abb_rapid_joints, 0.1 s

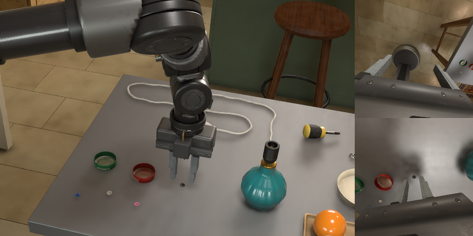R joints -49 112 7 95 -46 11 110, 381 -623 34, 0 0 -100, 0 -100 0, 29. L joints 135 -11 -121 95 -44 41 -160, 454 -50 278, 0 0 -100, 0 -100 0, 110. Torso joints 735. Camera -395 -759 739, 80 16 -58, 23 -97 5
T_ROB_R: MoveAbsJ [-48.7,111.7,7.5,94.8,-46.0,11.0,110.1], vmax, fine, tool0;
T_ROB_R: g_MoveTo 29.0;
T_ROB_L: MoveAbsJ [135.5,-10.5,-121.5,95.4,-44.4,40.8,-159.9], vmax, fine, tool0;
T_ROB_L: g_MoveTo 110.0;
Set_torso [734.7];

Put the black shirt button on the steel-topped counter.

T_ROB_R: MoveAbsJ [-49.9,111.8,8.0,94.5,-45.3,10.8,110.3], vmax, fine, tool0;
T_ROB_R: g_MoveTo 21.0;
